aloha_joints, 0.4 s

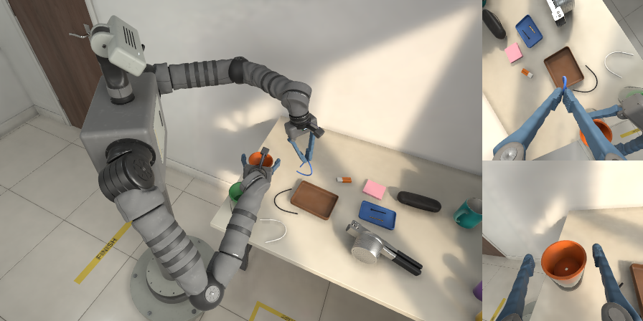R joints 32 41 -46 125 -125 55 -29, 460 13 117, 27 86 -44, 95 -31 -1, 124. L joints 91 7 -78 79 -137 108 -42, 602 -79 209, 26 -14 -96, -95 -22 -22, 2. Camera 249 -767 944, 12 69 -72, 99 -15 2
[1.594, 0.123, -1.370, 1.377, -2.394, 1.890, -0.737, 0.02, 0.565, 0.720, -0.809, 2.175, -2.185, 0.955, -0.509, 1.00]

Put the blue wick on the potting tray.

[1.436, 0.051, -1.345, 1.221, -2.471, 1.538, -0.934, 0.00, 0.567, 0.897, -0.671, 2.321, -2.023, 0.993, -0.496, 1.00]
